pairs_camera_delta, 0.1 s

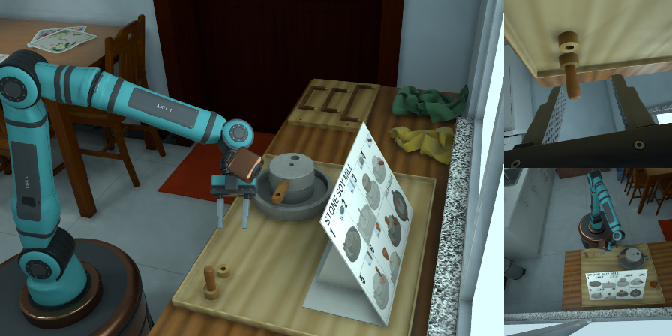R -48 139 1355, -3 97 -25, 99 0 -11, 50. Camera 1759, -7 -83 -56

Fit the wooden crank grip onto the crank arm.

position x=-34 y=+49 z=-32 rotation rx=-3.5 ry=-3.4 rz=-2.6
